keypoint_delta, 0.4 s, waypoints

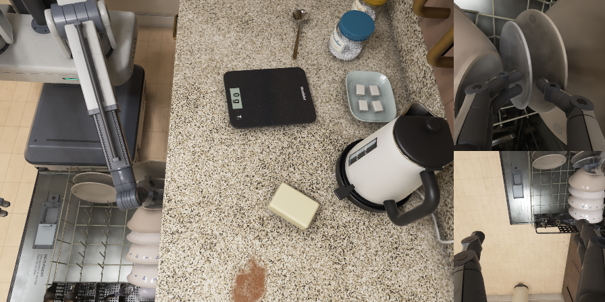R -545 833 200, 0 100 0, 100 0 -1, 126, tips 0 -75 146, 12 74 147, -12 74 147. L -194 1285 390, 14 90 41, -11 -39 91, 19, tips 0 18 146, 12 -17 146, -12 -17 146. Camera 1660, 7 91 40, 100 -7 0

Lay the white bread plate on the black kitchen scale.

R500500500500501500500500500 L499498500501499505502502496t500501500i500500500m500500500
